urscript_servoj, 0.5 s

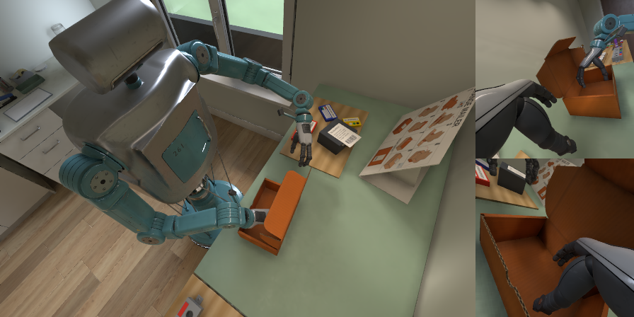R joints 10 9 -26 110 14 -69 9, 430 -61 812, -3 16 -99, 92 39 3, 78, tips 15 0 124, 22 94 125, 4 93 125. L joints 26 49 -31 92 104 -52 -44, 460 203 880, -6 -47 -88, -62 71 -34, 78, tips 15 -1 125, 21 -93 126, 4 -93 125. Torso joints 332. Base. Camera 546 -277 1638, -34 43 -84, 89 43 -15
servoj([0.1798, 0.1563, -0.4543, 1.9125, 0.2459, -1.2112, 0.1525]) # right
rq_move(48) # right
set_thumb([0.015, 0.000, 0.124]) # right
set_index([0.022, 0.094, 0.125]) # right
set_middle([0.004, 0.093, 0.125]) # right
servoj([0.4571, 0.8474, -0.5376, 1.6073, 1.8214, -0.9086, -0.7750]) # left
rq_move(49) # left
set_thumb([0.015, -0.001, 0.125]) # left
set_index([0.021, -0.093, 0.126]) # left
set_middle([0.004, -0.093, 0.125]) # left
set_torso([0.332])
set_base([0.000, 0.000, 0.0000])

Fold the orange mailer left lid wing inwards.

servoj([0.1998, 0.2213, -0.5375, 1.7939, 0.2618, -1.0653, 0.2355]) # right
rq_move(46) # right
servoj([0.6333, 0.6355, -0.5488, 1.2491, 1.8609, -0.9817, -0.9361]) # left
